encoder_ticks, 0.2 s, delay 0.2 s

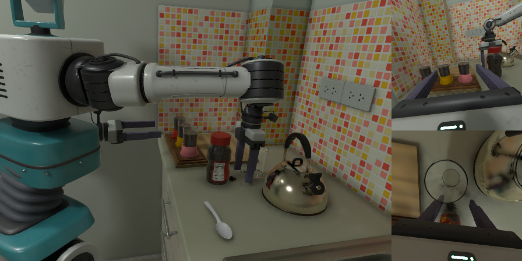R joints 103 68 -119 91 -82 75 66, 449 -430 30, -3 4 -100, -72 -69 0, 79. L joints 23 31 -77 126 131 41 76, 404 -86 130, 74 -68 0, -68 -74 0, 118. Torso joints 387. Base. Camera -332 -654 437, 84 45 -32, 48 -87 5
3221,2821,698,3078,1111,2897,2801,79,2314,2398,1175,3477,3538,2510,2912,118,387,0,0,2048

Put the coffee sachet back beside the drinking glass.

3306,2838,736,3103,1126,3013,2815,80,2312,2398,1175,3474,3535,2508,2915,118,389,0,0,2048
